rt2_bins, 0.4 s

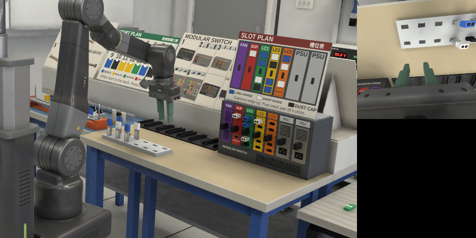R 497 -102 117, 15 -4 -99, 21 98 -1, 30. Base. Camera -1108 -1046 574, 85 47 -24, 50 -86 7

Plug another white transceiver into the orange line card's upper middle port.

0 128 184 128 140 185 129 184 128 128 128
